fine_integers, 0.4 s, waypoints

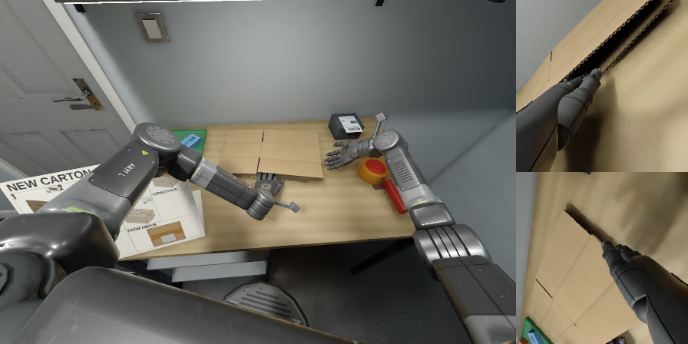R 634 -93 125, 10 98 -19, 40 -21 -89, 30, tips 55 104 74, 27 143 97, 4 153 102, -18 145 97, -40 123 85. L 462 68 -26, 15 1 -99, -99 -4 -15, 30, tips 55 -104 74, 27 -143 97, 5 -154 101, -18 -145 98, -40 -123 85. Base. Head 14 52. Camera 65 17 645, 60 15 -79, 24 -97 0
63399,-9277,12484,-17522,-2934,-3893,2964,5506,10368,7412,2687,14334,9708,411,15330,10181,-1773,14462,9732,-3981,12265,8538,46247,6759,-2572,-21820,21026,-1511,2972,5539,-10411,7393,2690,-14334,9739,456,-15433,10069,-1797,-14483,9764,-3963,-12270,8491,0,0,0,2391,9017

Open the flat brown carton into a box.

63627,-8535,12986,-15914,-2406,-3869,2982,5582,10352,7421,2692,14331,9713,437,15410,10120,-1790,14462,9730,-4013,12228,8533,45821,6725,-3214,-22010,21309,-1097,1470,5506,-10369,7410,2696,-14590,9383,661,-14024,11479,-1792,-14474,9687,-3962,-12276,8484,-5,-2,1,2394,9010
